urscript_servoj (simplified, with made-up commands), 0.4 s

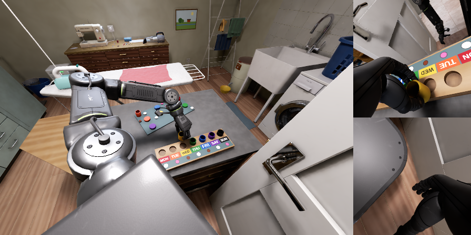R joints 1 14 -108 21 -35 -18 141, 41 -261 355, -49 -8 -87, 87 -2 -49, 81, tips 13 -10 103, 18 89 104, 3 90 105, -11 90 102, -24 88 86. L joints 73 87 -92 118 116 -57 -74, 351 298 871, 0 1 -100, -1 100 1, 27, tips 12 -19 104, 20 -58 105, 5 -59 105, -8 -34 48, -18 -34 43. Torso joints 692. Base. Head 48 47. Camera 104 61 1363, 46 51 -73, 74 -67 0
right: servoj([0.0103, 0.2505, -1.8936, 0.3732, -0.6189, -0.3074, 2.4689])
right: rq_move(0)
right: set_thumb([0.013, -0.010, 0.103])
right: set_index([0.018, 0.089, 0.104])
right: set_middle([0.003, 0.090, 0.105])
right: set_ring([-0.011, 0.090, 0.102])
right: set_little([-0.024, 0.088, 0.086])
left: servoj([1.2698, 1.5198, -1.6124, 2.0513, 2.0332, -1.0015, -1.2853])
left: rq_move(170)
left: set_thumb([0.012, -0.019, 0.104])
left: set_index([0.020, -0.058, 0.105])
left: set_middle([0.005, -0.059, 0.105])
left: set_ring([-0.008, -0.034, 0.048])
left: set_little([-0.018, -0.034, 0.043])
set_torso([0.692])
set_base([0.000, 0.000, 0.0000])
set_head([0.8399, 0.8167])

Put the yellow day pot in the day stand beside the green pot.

left: servoj([1.2596, 1.4913, -1.6084, 2.1114, 2.0039, -0.9958, -1.2507])
left: rq_move(217)
left: set_thumb([0.014, -0.037, 0.099])
left: set_index([0.019, -0.049, 0.103])
left: set_middle([0.005, -0.050, 0.102])
left: set_ring([-0.008, -0.035, 0.047])
left: set_little([-0.018, -0.035, 0.043])
set_base([0.000, 0.000, -0.0001])
